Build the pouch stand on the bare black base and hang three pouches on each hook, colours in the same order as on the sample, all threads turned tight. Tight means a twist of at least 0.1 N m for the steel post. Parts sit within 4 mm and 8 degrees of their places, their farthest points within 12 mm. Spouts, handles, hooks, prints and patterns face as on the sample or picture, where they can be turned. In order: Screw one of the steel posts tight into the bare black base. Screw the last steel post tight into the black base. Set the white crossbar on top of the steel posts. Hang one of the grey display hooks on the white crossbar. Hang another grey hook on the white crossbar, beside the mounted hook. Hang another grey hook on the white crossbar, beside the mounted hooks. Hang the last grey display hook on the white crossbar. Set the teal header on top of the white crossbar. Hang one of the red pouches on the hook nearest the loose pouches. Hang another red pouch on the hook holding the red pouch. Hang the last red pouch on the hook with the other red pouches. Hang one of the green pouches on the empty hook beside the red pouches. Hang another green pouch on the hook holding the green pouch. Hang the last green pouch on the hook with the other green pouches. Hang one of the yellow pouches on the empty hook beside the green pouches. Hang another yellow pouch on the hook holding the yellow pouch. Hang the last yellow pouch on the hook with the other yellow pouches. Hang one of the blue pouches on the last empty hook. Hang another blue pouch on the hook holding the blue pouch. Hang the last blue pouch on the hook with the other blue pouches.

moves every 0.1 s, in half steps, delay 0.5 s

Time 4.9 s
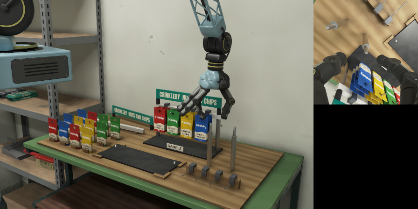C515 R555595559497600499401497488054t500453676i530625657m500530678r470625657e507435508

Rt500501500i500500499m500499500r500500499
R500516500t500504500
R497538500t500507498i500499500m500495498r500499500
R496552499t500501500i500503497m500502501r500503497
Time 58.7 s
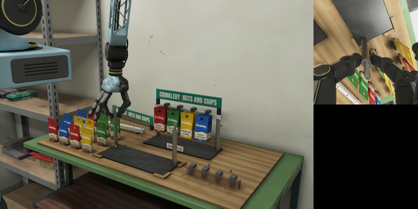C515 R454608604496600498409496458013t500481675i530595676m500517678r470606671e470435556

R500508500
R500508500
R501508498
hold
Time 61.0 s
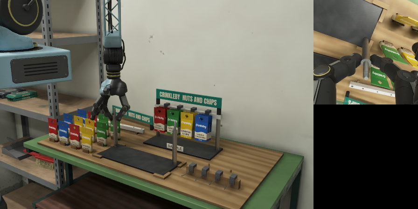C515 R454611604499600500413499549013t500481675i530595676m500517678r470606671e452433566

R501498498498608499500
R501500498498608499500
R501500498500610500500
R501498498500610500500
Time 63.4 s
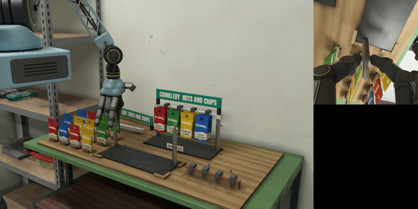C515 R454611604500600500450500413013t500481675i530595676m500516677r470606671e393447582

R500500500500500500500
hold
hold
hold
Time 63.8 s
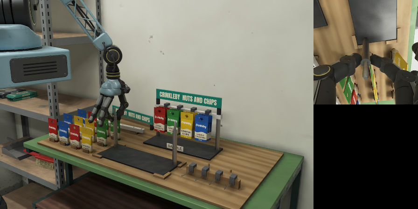C515 R454611604500600500427500432013t500481675i530595676m500517677r470606671e389449583

R500500500500500500500
hold
hold
hold
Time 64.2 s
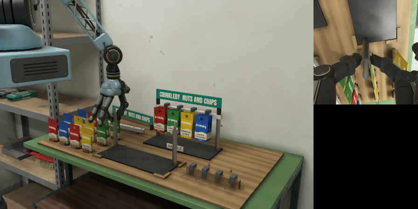C515 R454611604499600500426500433013t500481675i530595676m500517677r470606671e389449583

Rt500517493m500473488
R501500498500494500500t500508497m500487495r500501499
R503500500500486497500t500499500m500499500r500501500
R503500500500458497500m500501500r500501500
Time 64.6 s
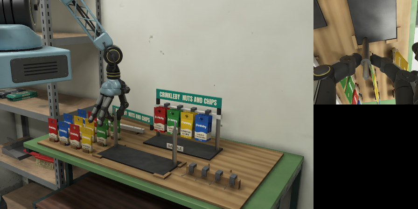C515 R454611604499600500425500434013t500481675i530595676m500517677r470606671e389449583

R501500498500428500500t500499500e524486497
R501502498499412502500t500499500
R501502498500410500500t500498500m500500499
R498500499500410500500t500496500m500502499
R500500497500412500500t500497500e533482494
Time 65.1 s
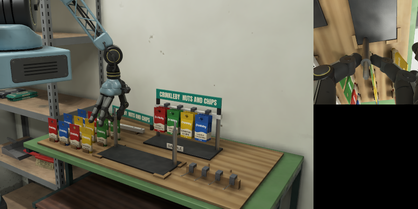C515 R454611604500600500431500428015t500480675i530595676m500519678r470605672e390449583

R500500500500412500500
R497500500500410500500t500499500i500514492m500502501r500508494
R500498500500408500500t500499500i500517491r500514489
R501498498500406500500i500517490r500513491
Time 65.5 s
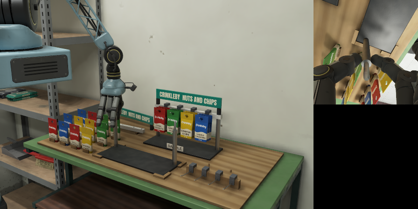C515 R454611604500600500496500400019t500478676i530595676m500520677r470606672e397444582

R500498500499402502500t500499500i500514490
R498500499499400502500i500513490r500505496
R500500500500396500500r500508493e552484486
R501500498500394500500i500506495
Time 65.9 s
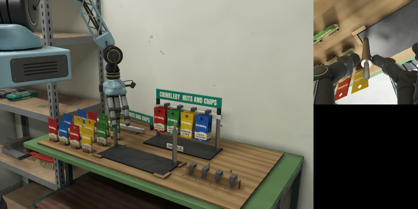C515 R454612604500600500553500415023t500476676i530602673m500522678r470607671e406440580

R500500497499392502500
R500498500499390502500
R502498501502390501500
R501500498502392501500
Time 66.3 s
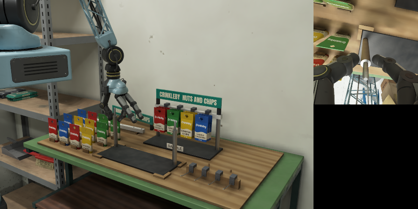C515 R454611604500600500596500473024t500475676i530620660m500523678r470618663e417436577

R501500498500392500500
R500500500500392500500
R500500500500392500500
R501500498499392502500
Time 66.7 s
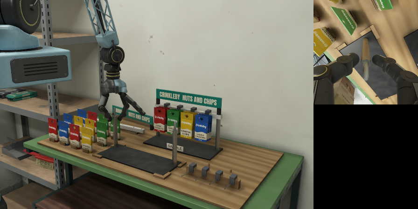C515 R454611605500600500584500554025t500475676i530624657m500523678r470624657e429434574

R501500498499390502500
R500500500500390500500e530500489
R498500499500392500500
R498500499500392500500
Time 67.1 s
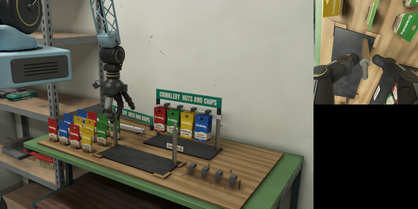C515 R454611605500600500518499598025t500475676i530624657m500523678r470624657e438433571

R501500498500392500500
R501500498500392500500
R500500500500392500500
R500500500500390500500
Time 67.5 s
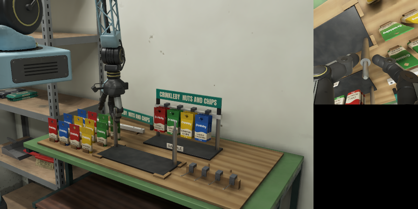C515 R454611604500600500439500579025t500475676i530624657m500523678r470624657e446433568

R502498501500390500500
R503498500500400500500t500501500m500498500
R500500500500438500500t500504500m500495500
R498500499502478501500m500495500
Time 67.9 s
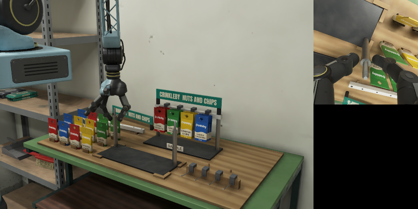C515 R454611604500600500400500508025t500475676i530624657m500523678r470624657e455434565

Rt500504500m500495500
R501500498500500500500t500504500m500500499
Rt500501500
Rt500505498i500498502m500489496r500498502
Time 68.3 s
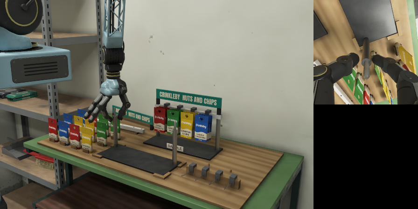C515 R454611604501600500423500437023t500475676i530624657m500522678r470624657e464436561

R500500500t500511495i500495505m500478491r500493506
Rt500516493i500493506m500471487
R500500500500508500500i500492506m500473488r500492506
R500498500500546500500i500492506r500492506
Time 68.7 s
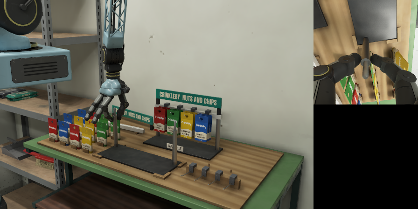C515 R454611604500600500426500433017t500480676i530624657m500520678r470624657e464436560

R501498498500588500500i500492506r500492506
R500500500500608500500i500492505r500492505
R501498498500610500500i500492505r500492505e448490522
R501498498500610500500i500492505r500492505
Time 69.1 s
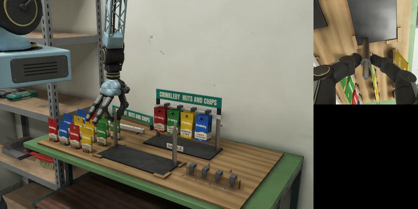C515 R454611604500600500425500433013t500481675i530619662m500517677r470618662e464436561

R500500497500610500500i500492505r500492505
R500500497500608500500i500492504
R500500497500608500500
R498500499498610499500
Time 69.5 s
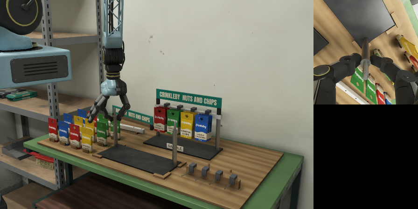C515 R454611604500600500400500502013t500481675i530608670m500517677r470607670e455434565

R497500498498610499500i500496502
R497500498500608500500
R498500499500608500500
R498500499500608500500
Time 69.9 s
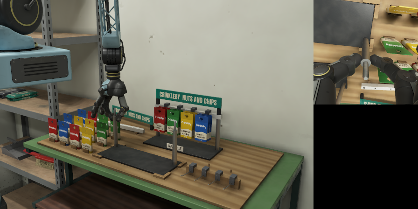C515 R454612604500600500427500568013t500481675i530599674m500517677r470600674e446433568

R496500499500608500500
R497500500500608500500
R497500500500610500500e448506517
R497500500500610500500
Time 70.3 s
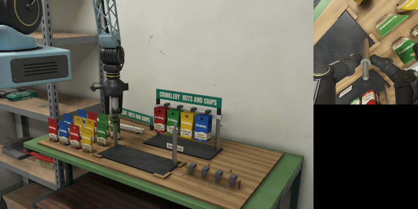C515 R454612604500600500502500600013t500481675i530595676m500517677r470600675e438433571

R496500502500608500500
R497500500500608500500
R499500502500608500500
R498500503500604500500e437518516
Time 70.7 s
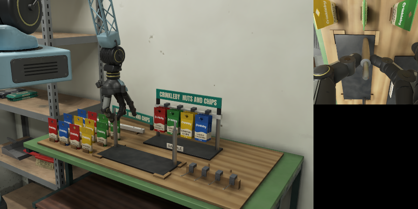C515 R454612604500600500575500566013t500481675i530594677m500517677r470600675e428434574

R498500503500600500500
R499500502500598500500
R500500503500596500500
R500500503500592500500
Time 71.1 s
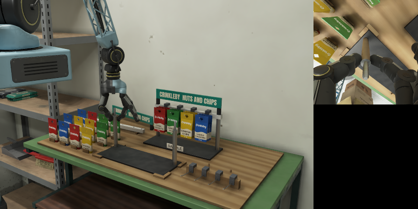C515 R454612604500600500599500489013t500481675i530594677m500517677r470600675e417436578

R500500503501588498500e447522509
R502500501501588498500
R502500501500588500500
R502500501500586500500
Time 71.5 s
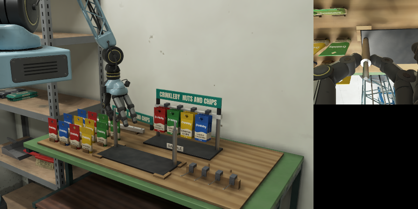C515 R454612604500600500564500423013t500481675i530594677m500517677r470599675e405441580

R502500501500586500500e461522507
R501500498500584500500e440540509
R501500498500580500500e413560509
R503500500498552499500e434550507
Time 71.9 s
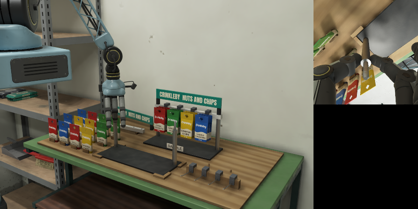C515 R454612604500600500501500400013t500481675i530594677m500517677r470599675e396445582

hold
R503500500
hold
R500500500500500500500
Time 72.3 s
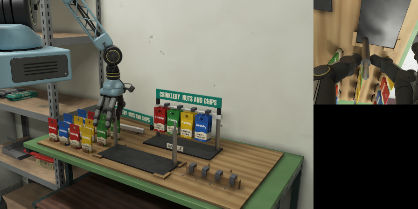C515 R454612604500600500440500420013t500481675i530594677m500517677r470599675e383454584

hold
hold
hold
R500500500500500500500
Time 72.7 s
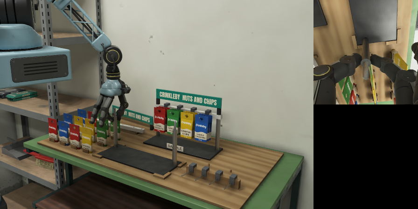C515 R454612604500600500428500430013t500481675i530594677m500517677r470599675e380456584

hold
hold
hold
hold
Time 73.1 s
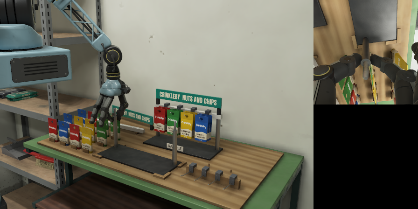C515 R454612604500600500428500431013t500481675i530594677m500517677r470599675e380456584

R501500498500496500500t500508497m500487495
R501500498501488498500t500499500m500499500
R501500498500460500500m500501500e552460496
R501500498500430500500t500499500e587438491
R503500500500414500500m500501500
R500498500500412500500t500499500
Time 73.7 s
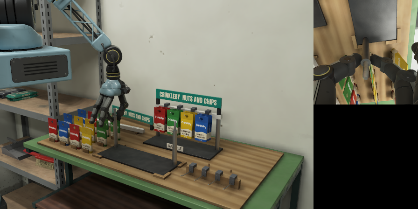C515 R454612604500600500428500431013t500481675i530594677m500517677r470599675e380456584

R494498501500412500500t500497500m500502500
R500500500500412500500
R504500498499412502500t500499500m500501499e536482494
R501498498499410502500i500506497r500505497
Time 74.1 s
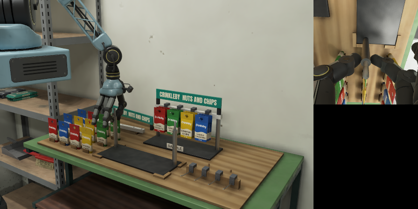C515 R454612604500600500457500410017t500479675i530594677m500519678r470599675e392447583

R497500500500408500500t500499500i500517491m500501500r500514491
R500500500500406500500i500517491r500515491
R501498498500402500500i500516490r500515490
R500500500499400502500t500499501i500512491m500501501r500512490
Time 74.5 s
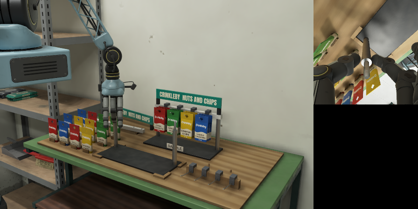C515 R454612604500600500522500403021t500477675i530594677m500521678r470599675e401443581

R498500499499396502500i500509493r500509493e553486488
R500500500500392500500i500508493m500501500r500506495
R501498498502392501500i500506495
R501500498499392502500r500501499
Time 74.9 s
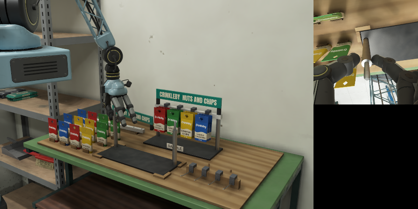C515 R454612604501600500586499449023t500476675i530612667m500522678r470615665e411438579

R501500498499392502500i500504496
R500500500500390500500i500502498
R500498500500390500500r500503497
R501498498499392502500i500503497
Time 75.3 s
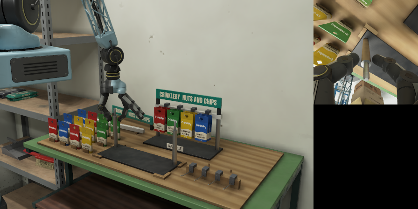C515 R453612605501600500599499517025t500475676i530622660m500523678r470624658e423435576

R500500500499392502500
R500500500500392500500
R500500500500392500500
R500500497500392500500
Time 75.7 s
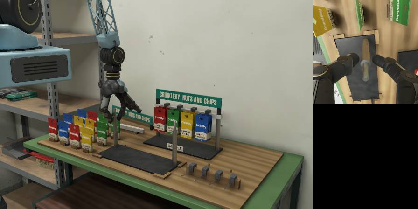C515 R454612605501600500554500584025t500475676i530623659m500523678r470622660e433434573

R501500498500390500500e536502487
R501500498499390502500
R500500500499392502500
R500500500500392500500e538504485
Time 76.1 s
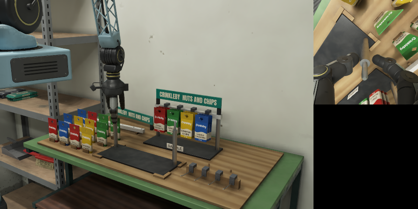C515 R454612605501600500474500597025t500475676i530623659m500523678r470622659e441433570

R500500500502392501500
R500500500502392501500
R503500500500392500500e546508481
R501498498500398500500t500503500i500502498m500499500r500502498
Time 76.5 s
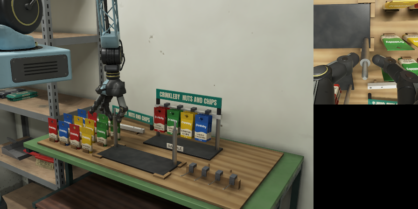C515 R454612604500600500411500546025t500475676i530623659m500523678r470622659e450434567

R499498502500436500500t500506500m500495500
R500500500500478500500
Rt500506500m500495500r500503497
R498500499500500500500t500506500m500501500
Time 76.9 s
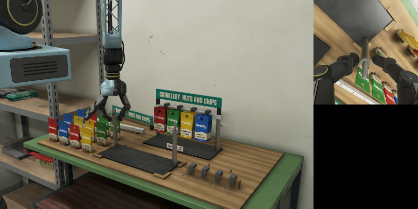C515 R454612604500600500406500465025t500475676i530623659m500523678r470622659e460435563

Rt500506497i500502498m500491496r500502498
Rt500512494i500498501m500480492r500499501
Rt500518491i500494504m500472487r500495504
Ri500493505m500474488r500493506
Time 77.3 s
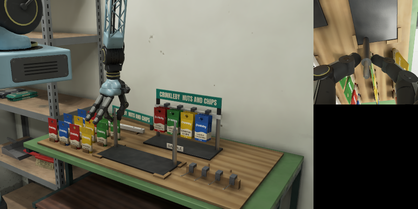C515 R454612605500600500427500432016t500480676i530622660m500520678r470621660e464436561

R501500498500508500500i500495504r500492506
R501500498500546500500i500498501r500493505
R501498498500588500500
R500500497500608500500i500499500r500499501
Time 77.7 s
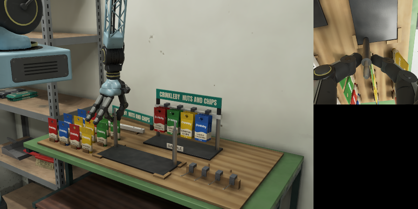C515 R454612605500600500427500432013t500482676i530618663m500518677r470619662e464436561

R500500497500610500500i500495503
R500498497500610500500i500493504
R500500497500610500500
R498500496500610500500i500495502
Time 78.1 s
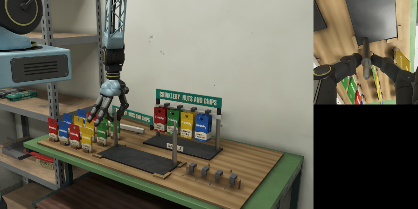C515 R454612605500600500413500450013t500482675i530609670m500518677r470608670e460435563

R498498496498610499500i500496502
R498500496498610499500i500496502
R497500498500610500500i500495502r500499500e454498516
R497498498500610500500
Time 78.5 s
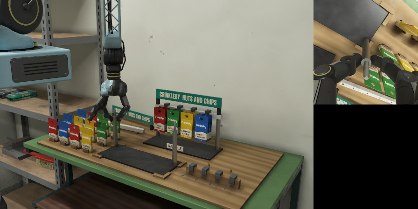C515 R454612604500600500409500541013t500482675i530603673m500518677r470608670e451434567

R497500498500610500500i500497501r500498501
R496500499500610500500r500495503
R496498499500610500500
R496500499500610500500
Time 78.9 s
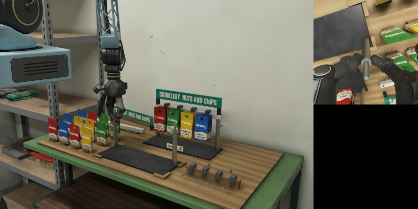C515 R454612604500600500459500591013t500482675i530598675m500518677r470608670e442433570

R496500499500610500500
R497500500500610500500
R496500502500610500500
R496500502500610500500
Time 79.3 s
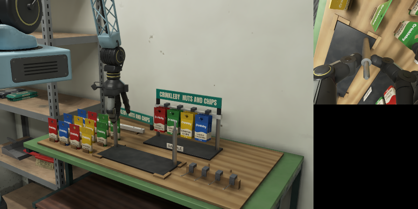C515 R454612604500600500540500592013t500482675i530595676m500518677r470604672e433434573

R499500502500608500500e436516518
R499500502500604500500
R499500502500602500500m500474489r500498501
R500500503500598500500
